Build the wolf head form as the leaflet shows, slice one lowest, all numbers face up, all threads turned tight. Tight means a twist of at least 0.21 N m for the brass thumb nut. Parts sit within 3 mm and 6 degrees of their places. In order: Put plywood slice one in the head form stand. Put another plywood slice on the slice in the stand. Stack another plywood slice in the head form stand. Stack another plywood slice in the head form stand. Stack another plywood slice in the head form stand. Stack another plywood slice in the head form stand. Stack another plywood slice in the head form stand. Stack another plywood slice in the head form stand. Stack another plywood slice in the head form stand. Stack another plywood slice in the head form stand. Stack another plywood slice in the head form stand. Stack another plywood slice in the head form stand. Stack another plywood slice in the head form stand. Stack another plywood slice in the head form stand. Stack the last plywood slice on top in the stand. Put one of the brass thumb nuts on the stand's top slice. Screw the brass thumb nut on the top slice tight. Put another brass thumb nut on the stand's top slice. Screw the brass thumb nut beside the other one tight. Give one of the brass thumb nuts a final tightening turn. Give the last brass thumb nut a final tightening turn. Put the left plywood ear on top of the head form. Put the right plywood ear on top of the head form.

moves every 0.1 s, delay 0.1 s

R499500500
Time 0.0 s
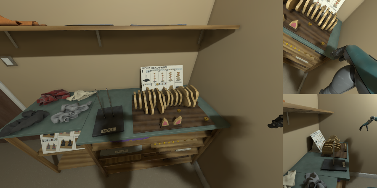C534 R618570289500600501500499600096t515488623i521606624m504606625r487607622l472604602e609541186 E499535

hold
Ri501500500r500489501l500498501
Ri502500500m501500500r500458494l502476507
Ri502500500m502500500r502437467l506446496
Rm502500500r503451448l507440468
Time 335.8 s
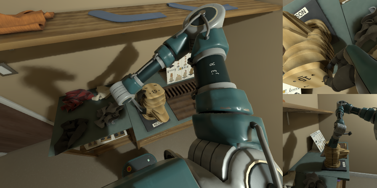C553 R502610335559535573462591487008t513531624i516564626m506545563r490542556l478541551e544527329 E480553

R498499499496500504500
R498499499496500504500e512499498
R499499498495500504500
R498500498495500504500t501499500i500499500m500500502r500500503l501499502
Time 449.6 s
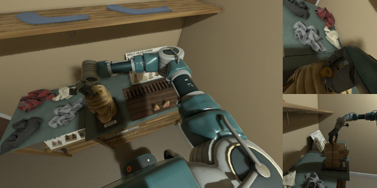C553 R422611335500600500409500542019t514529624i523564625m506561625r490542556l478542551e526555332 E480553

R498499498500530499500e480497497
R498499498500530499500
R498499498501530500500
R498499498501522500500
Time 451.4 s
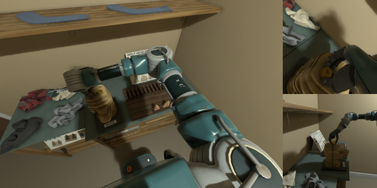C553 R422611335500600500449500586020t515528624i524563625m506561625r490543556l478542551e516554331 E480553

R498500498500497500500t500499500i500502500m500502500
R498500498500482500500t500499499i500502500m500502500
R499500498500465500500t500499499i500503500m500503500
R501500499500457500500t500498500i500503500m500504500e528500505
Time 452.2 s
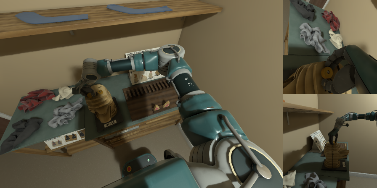C553 R422611334500600501402500520030t514523624i524568625m506567625r490543557l478542551e527553332 E480553

R499499499499462500500r500500505l500499504
R499500499500461501500r500500504l500500502
R500500499500457501500l501500502
R500500498500457500500r500500502l501500502
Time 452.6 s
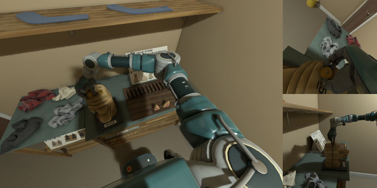C553 R422611335500600500404500472030t515524624i524569625m506569625r490541562l478540556e524559332 E480553

R499499497500472500500r500500502
Rr500500502l500500502
R501499499500498500500r500500502
hold
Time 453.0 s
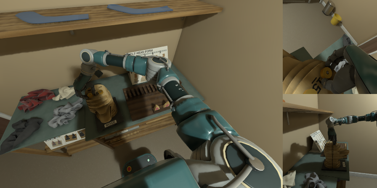C553 R422611334500600500423500436030t515524624i524569625m506569625r490541565l478540558e516563330 E480553

Rl501500501
Rr500499501
hold
R499501498
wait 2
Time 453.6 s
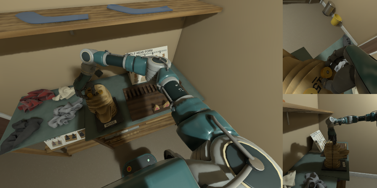C553 R422611334500600499424499436030t515524624i524569625m506569625r490540566l479539559e516563329 E480553

hold
R500499498501499500500t500504500i500496500m500495500
hold
R500500498t500504500i500496500m500495500
R500500498500501500500t500499500i500496500m500495500
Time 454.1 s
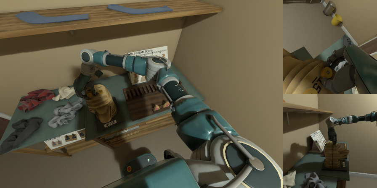C553 R422611334500600500424500435026t515526624i524567625m506566625r490540566l479539559e516563329 E480553

R500500498500500500500t501500500i500501500m500499500
R500500498500499500500t501511498i499497499m500496498r500500498l500500499
R500500498500500500500t502522493i498492497m500491495r500500497l500500497
R500500498500503500500m500491496r500500497e501497501
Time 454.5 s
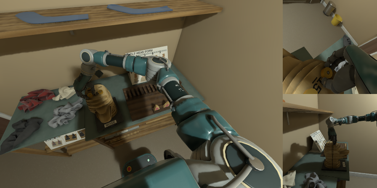C553 R422611334499600500424500435023t515527624i524565625m506563625r490540566l479539559e516563329 E480553

R499500498500509500500t502519494i499491498m500491496r500500497l501500497
R499499498500515500500r500500497
R499499498500518500500t503521494m499490496r500500497l501501498
R499500498500519500500t504522493i499491497m499489496r500500497l500500498
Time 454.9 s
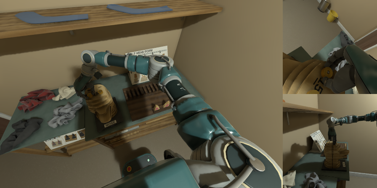C553 R422611334499600500417499445020t514528624i524563625m506563625r490540562l479540556e519562330 E480553

R499500499500519500500l500500498
R499500499500519500500t505523493i498491497r500501497l500500498e510489503
R499500499501519500500t505524492i498490497m500488495l500501498
R500500499501519500500t505527490i498489496m500487494
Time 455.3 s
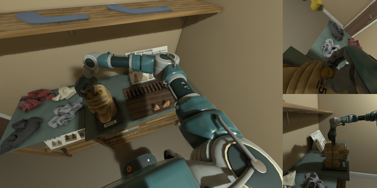C553 R422611334499600500405499470020t514528624i524563625m506563625r490540559l479540553e524559332 E480553

R499500499500519500500r500501499l500501499
R499500499500518500500l500501499
R499499499500512500500t506527490r500501499
hold
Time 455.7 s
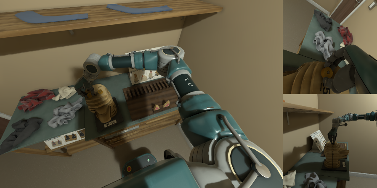C553 R422610334499600500400499496019t513528624i524562625m507563625r490541557l478541551e527554332 E480553

hold
Rr499501499
R499500498500501500500
R499500499500508500500
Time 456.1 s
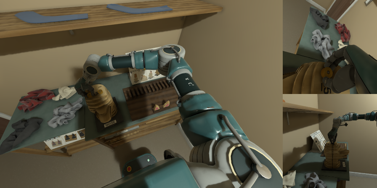C553 R422610334499600500400499500019t513528624i524563625m507563625r490542556l478542551e527553332 E480553

R500500499500515500500t507528490r500501500
R500500499501519500500
R499500499501518499500
R499500499500512500500
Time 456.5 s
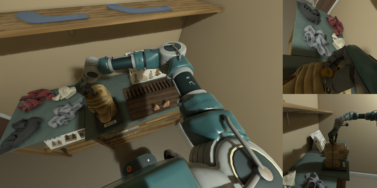C553 R422610334499600500402499521019t514529624i524563625m507563625r490543556l478542551e528551333 E480553

hold
R499500499500501500500
hold
R499500499500502499500e499497500
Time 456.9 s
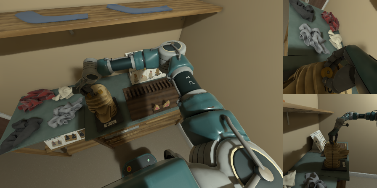C553 R422610334499600500404499528019t514528624i524563625m507563625r490543556l478542551e527550333 E480553

R500500499500508499500t508528489e497494499
R500500499500515500500
R500500499500519500500
R499500499501518500500
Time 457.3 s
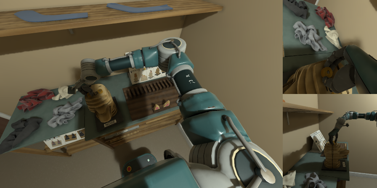C553 R422609335500600500409500541019t514529624i525563625m507563625r490543556l478542551e526547333 E480553

R499499499501512500500
hold
hold
hold
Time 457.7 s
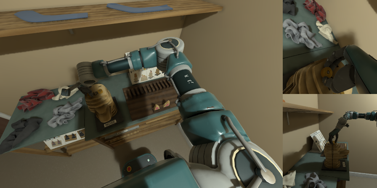C553 R422609335499600500415499553019t514529624i525563625m507563625r490543556l478542551e524547332 E480553

R499500499500508500500
R499500500500516500500t509527490i497488496
R499500500500519499500
R499500499500518499500
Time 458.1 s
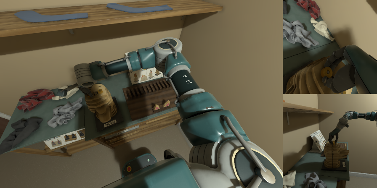C553 R422609335499600500424500565020t515529624i524563625m507563625r490543556l478542551e523547332 E480553

R499499499501512500500
hold
hold
R499500500500508500500
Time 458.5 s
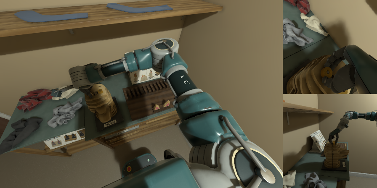C553 R422609335500600501433499574020t515528624i524563625m507563625r490543556l478542551e520547331 E480553

R499500500500516500500e487498497
R499499500500520499500
R499499500500519499500
R499500499500512500500
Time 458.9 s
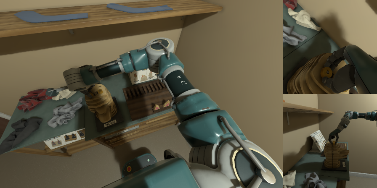C553 R422610335500600500450500587019t514528624i524563625m507562625r490543556l478542551e516547331 E480553

Rt510528489
hold
hold
R499500499500497500500t506515496i499494498m499494497
R499500499500495500500t500501500i500499500m500499500
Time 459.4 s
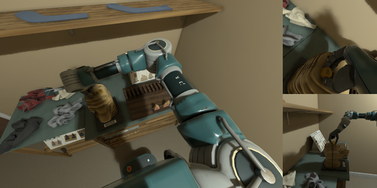C553 R422610335500600500456500590019t513528624i524563625m507562625r490543556l478542551e513547330 E480553

R498500499t500499500i500501500m500501500
R498500498500498499500t500499500i500502500m500502500
R498500497500482499500t501499500i500503500m500503500
R498500498500463500500t501499500i500503500m500503500e526500506
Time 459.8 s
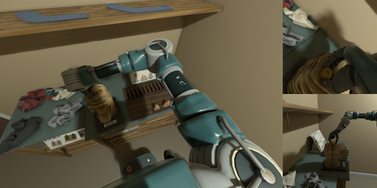C553 R422610335500600500452500588023t512525624i524564625m507563625r490543556l478542551e514547330 E480553

R500500499500454500500t501498499m501503500
R501499499500454500500t500498499
R500499498499458501500m500501500
R499499498499461501500t501500500i500501500m499502500r500498503l500499503
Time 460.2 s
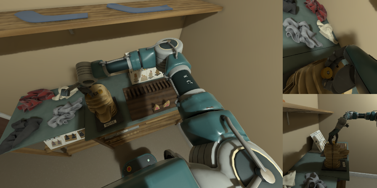C553 R422610335501600501411501545029t513523624i524567625m507567625r490543556l478542551e524548332 E480553

R499500498500463501500t501501501r500497504e503508501
R499500499500464501500i500502501r500498506l501498506
R499499499500463501500t501501501e489532498
R499500498499459500500t501501500l500500503e481540494
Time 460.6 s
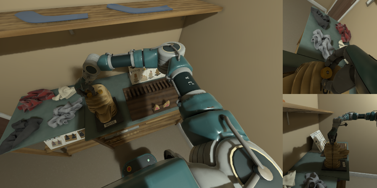C553 R422610335500600501400500492030t514523624i524568625m506569625r490540560l478540555e526552332 E480553

R500500498500455500500r500500502l500500502
R499499498500465500500r500500502
R499500497500483500500r500500502
Rr500500502l500500501
